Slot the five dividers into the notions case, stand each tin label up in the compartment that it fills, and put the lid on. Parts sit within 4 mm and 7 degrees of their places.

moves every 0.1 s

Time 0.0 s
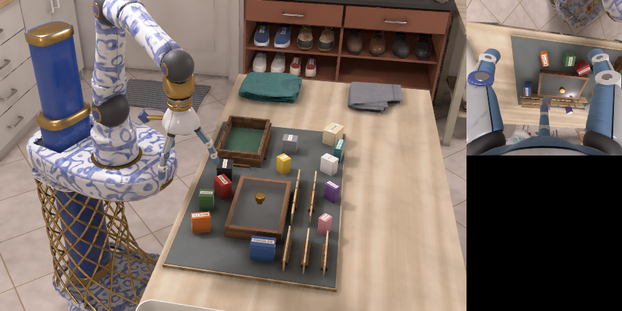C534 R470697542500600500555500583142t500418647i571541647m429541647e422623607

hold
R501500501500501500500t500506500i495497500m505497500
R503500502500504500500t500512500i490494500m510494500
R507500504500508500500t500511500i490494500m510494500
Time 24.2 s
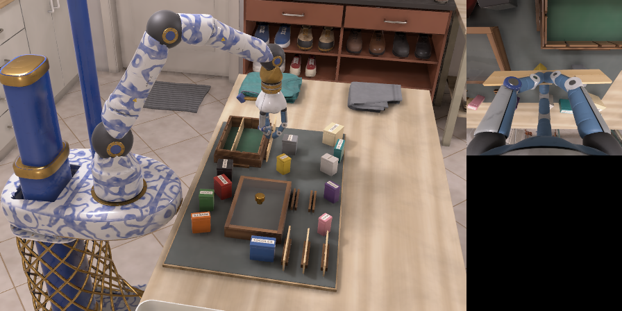C534 R529725618502600498565500576000t500493646i505502645m491505647e458632591

R467499555500500500500
R468500554
R472502547
R476505539501500500500
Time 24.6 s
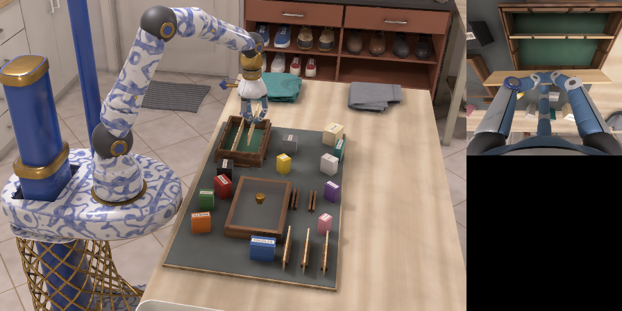C534 R515725642502600498565500576000t500493646i505502645m491505647e454631598

R484511526
R490517515
R496517507
R499512502
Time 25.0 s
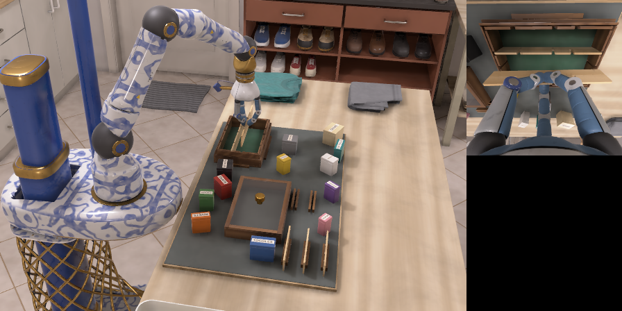C534 R511732648503600498565500576000t500493646i505502645m491505647e454633602

R500506500
R500502500
hold
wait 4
R500501500500501499500
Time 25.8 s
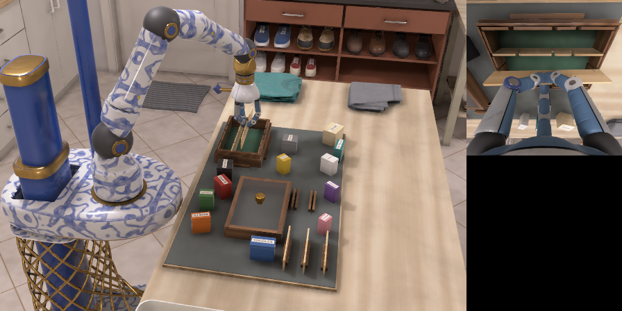C534 R511733648503600499565499576000t500493646i505502645m491505647e455633602

R500503500501501498500
R499504500
R500503500
R500504500
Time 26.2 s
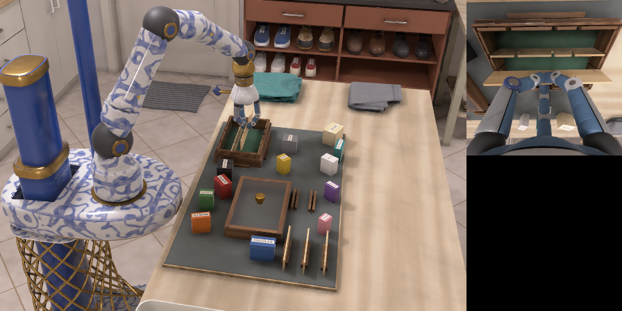C534 R511734648504600500566498575000t500493646i505502645m491505647e454633602

R500505500
R500505500
R500505500
R500506500
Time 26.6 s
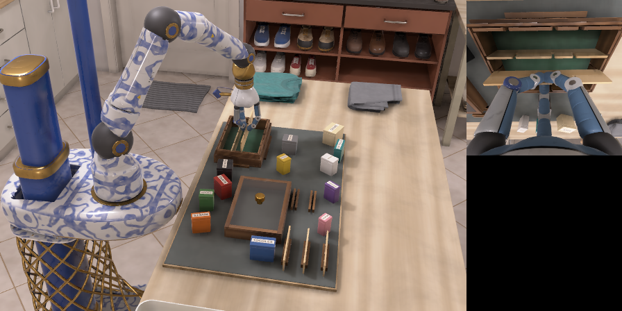C534 R511737648504600500566498575000t500493646i505502645m491505647e455634603

R499506499
R500506500
R500505500
R500505500
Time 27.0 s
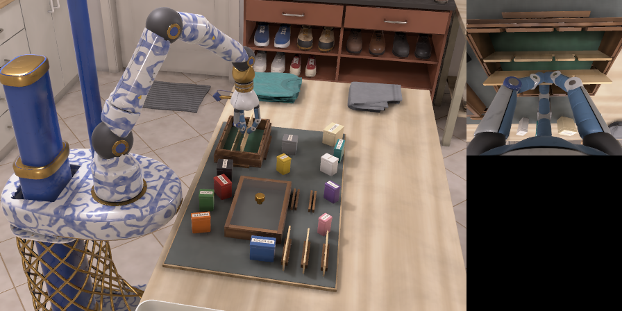C534 R511739648504600500566498575000t500493646i505502645m491505647e456634603

R500505500
R500506500
R500506500
R500505499
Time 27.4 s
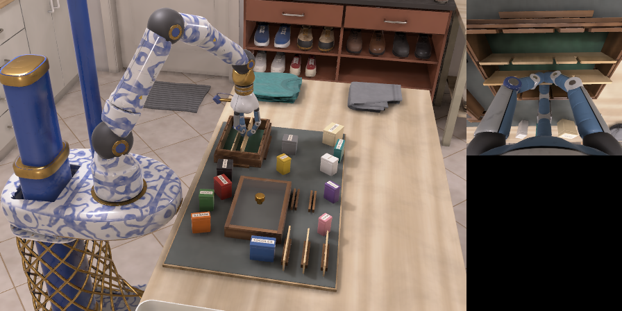C534 R511742648504600500566498575000t500493646i505502645m491505647e457635604

R500505499
R499506500
R499506500
R500505500
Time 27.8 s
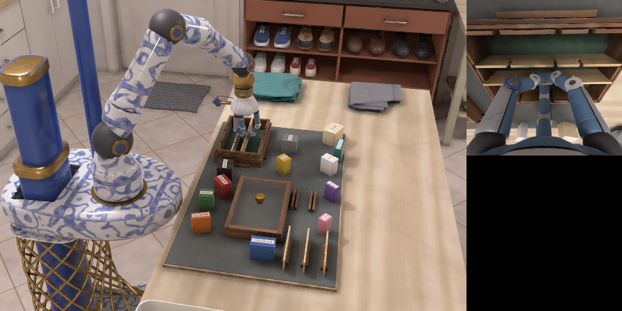C534 R511744648504600500566498575000t500493646i505502645m491505647e458636604

R500504500
hold
hold
Rm525486482
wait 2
Rt500511494i486492490m516491490
Rt500502499i497499499m503498499
Rt500499500i501500500m499500500
Rt500499500i501501500m499501500
Rt500498499i501501499m499501499
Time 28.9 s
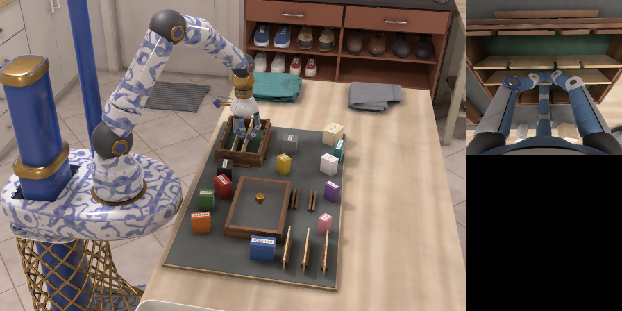C534 R511745648504600500566497575004t500491646i507503646m488507647e458636605

Rt500498499i502501499m499501499
Rt500495500i505504500m496502499
Rt500495501i506504501
Rt500496501m498501500
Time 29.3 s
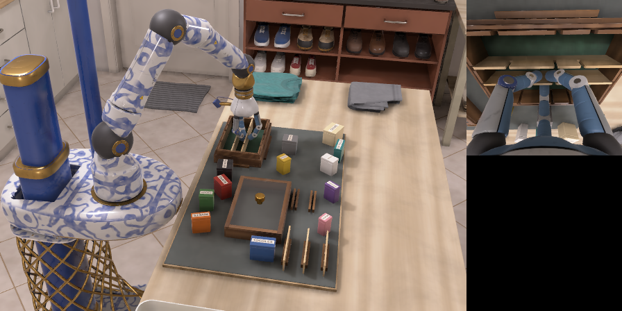C534 R511745648504600500566498575013t500486646i511506646m486508646e458636605

Rm500500501
Rt500499500i501501500m501499500
hold
hold
R500494500
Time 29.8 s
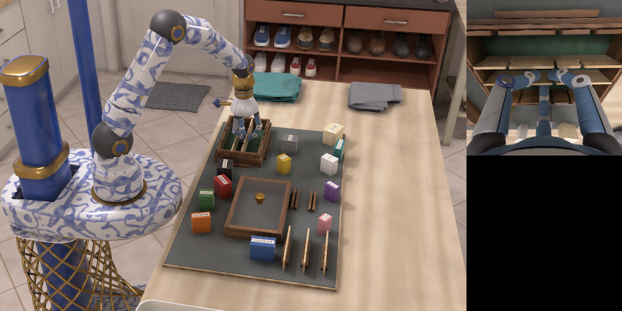C534 R511745648504600500566498575016t500484646i514508646m486508646e458636605

R500486499
R500474498
R502466495
R505468486
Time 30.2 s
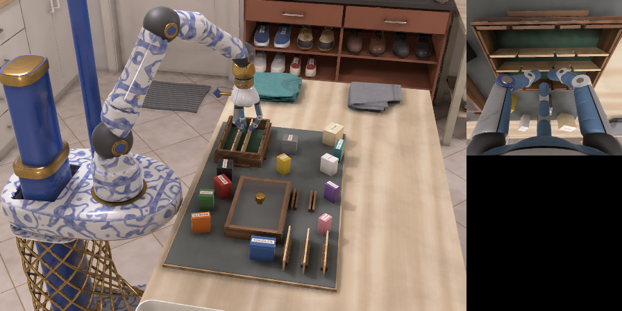C534 R512733646505600500566497575016t500484646i514508646m486508646e455633602

R509476474
R513487460
R516495450
R518499444
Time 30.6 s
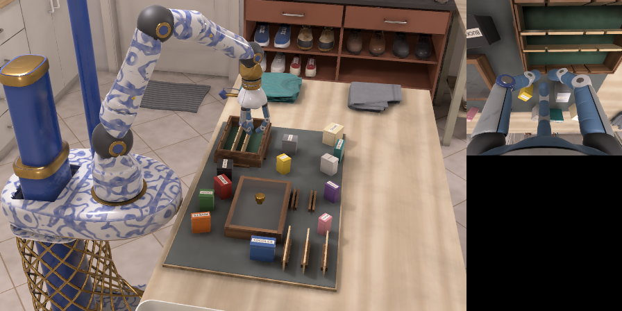C534 R517729632504600500566497575016t500484646i514508646m486508646e452630594

R520500439
R521500437500500501500
R520500438
R520500439
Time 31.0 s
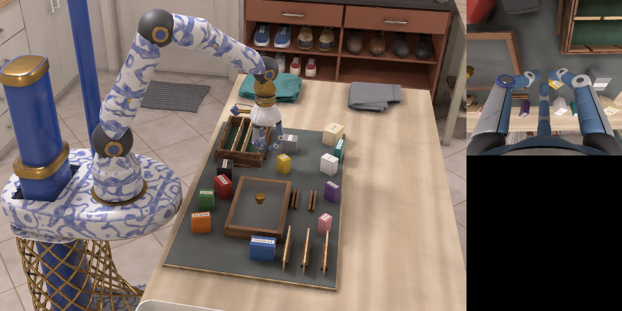C534 R526729603503600501566497575016t500484646i514508646m486508646e454629586

R519500438499500500500
R519500439e512505488
R520500439499500500500
R520500439
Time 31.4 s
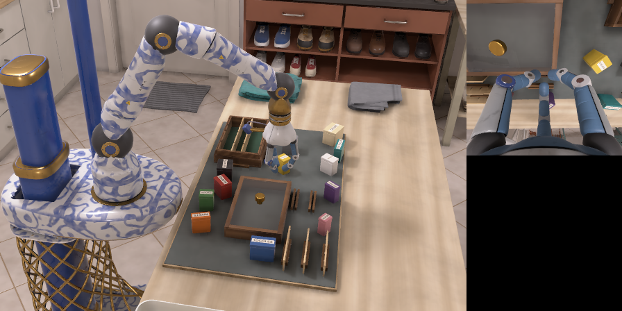C534 R535729577502600500566498576016t500484646i514508646m486508646e459631579

R520500438499500501500
R520500438
R520500439
R520500439
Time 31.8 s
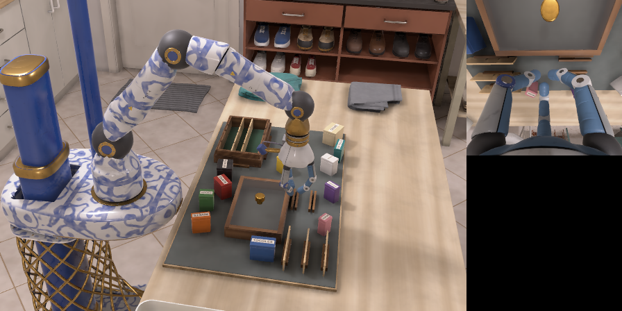C534 R543729551501600500566499576016t500484646i514508646m486508646e468637570

R519500439499499500500
R520500439
R520501439
R519501441
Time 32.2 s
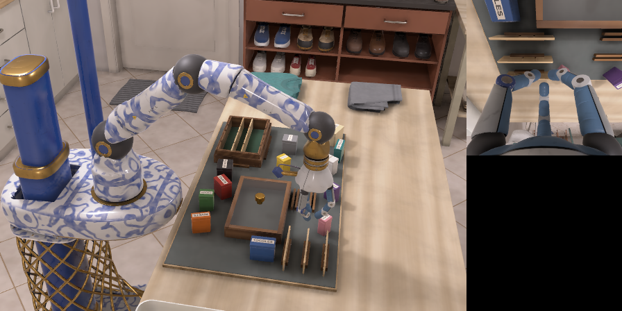C534 R552729525501600500565500576016t500484646i514508646m486508646e478647558

R518501445500500500500
R515502455
R511505465
R507511479
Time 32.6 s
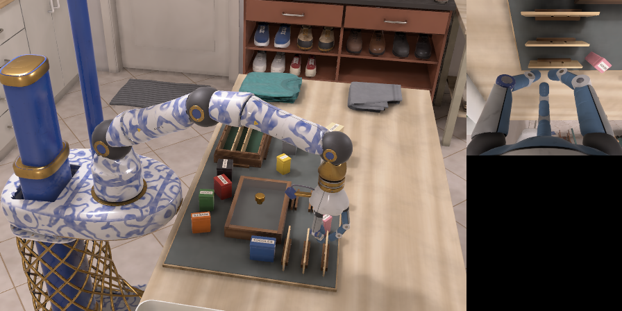C534 R558730508500600500565500576016t500484646i514508646m486508646e486663546

R504518490
R502517496
R501512499
R500506500
